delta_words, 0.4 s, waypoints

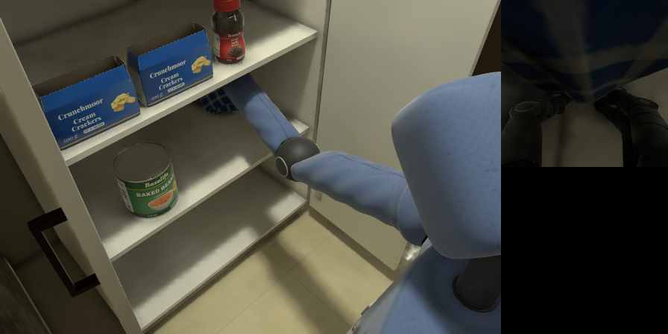R -216 820 1475, -31 54 79, -93 0 -36, 40, tips 0 -31 177, 15 33 179, -15 29 178. Camera 1383, -2 70 71, 100 3 0

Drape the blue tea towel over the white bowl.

R right 15 up 57 near 36 tipaway 10 tipleft 4 open 1t500499500i500498499m500503500
